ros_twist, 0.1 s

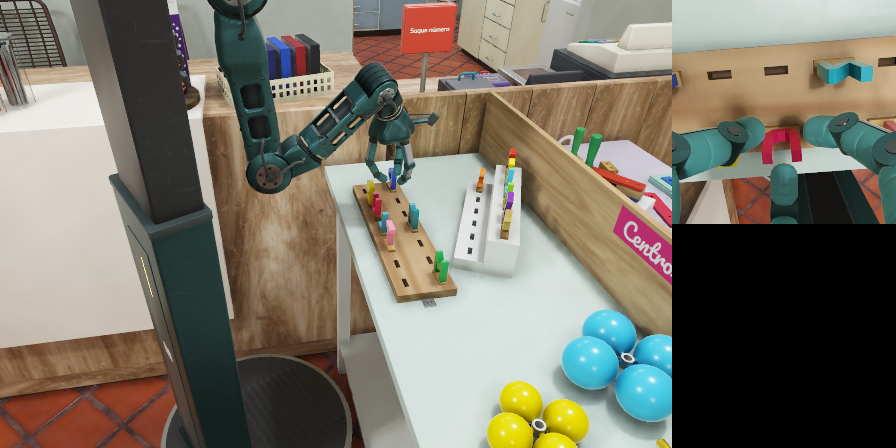R 372 -88 130, 8 -7 -99, -86 -50 -3, 29, tips 0 -23 152, 20 12 153, -20 11 152. Base. Camera -312 -825 677, 48 67 -56, 81 -58 -1

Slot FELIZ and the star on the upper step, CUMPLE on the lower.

twist: {linear: {x: -0.096, y: 0.020, z: -0.164}, angular: {x: 0.15, y: 0.02, z: -0.32}}
gripper: {position: 0.030}
thumb: {thumb_x: 0.000, thumb_y: 0.000, thumb_z: 0.000}
index: {index_x: 0.000, index_y: 0.000, index_z: 0.000}
middle: {middle_x: 0.000, middle_y: 0.000, middle_z: 0.000}
cmd_vel: {linear: {x: 0.000, y: 0.000}, angular: {z: 0.00}}
